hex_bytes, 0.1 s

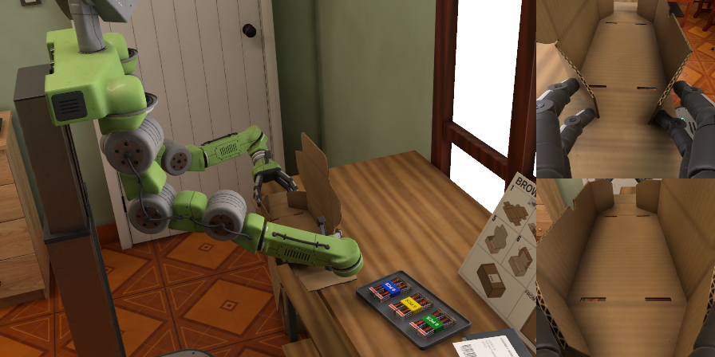R 33 1032 1556, -30 41 86, 95 0 32, 126, tips 18 -87 138, 18 86 139, -18 82 141, -18 -83 142. L -56 1024 1809, 28 47 -84, -95 0 -32, 100, tips 18 59 150, 18 -57 151, -18 -44 149, -18 43 149. Base. Camera 1842, -4 46 89, 100 8 0

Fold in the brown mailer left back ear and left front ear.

8008008008008008000008008008008007F18048007E981280080C8058018018088008008003758007E77F58008137F080080C7F78007F37F8800800800
